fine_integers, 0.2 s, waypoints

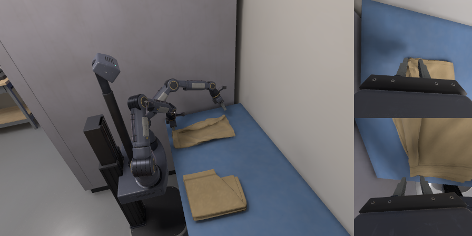R 274 264 87, 0 32 -95, 1 -95 -32, 37. L 710 347 98, 41 -24 -88, -5 -97 24, 28. Base. Camera 234 -966 1049, 5 81 -58, 98 -17 -14
27424,26410,8654,-28187,-85,-35,3680,70981,34707,9754,28317,65,6145,2792,0,0,0

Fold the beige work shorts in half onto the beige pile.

28538,20216,8768,-27701,-3281,-474,4567,69585,33933,10462,28670,3419,5257,4592,-10,-69,1
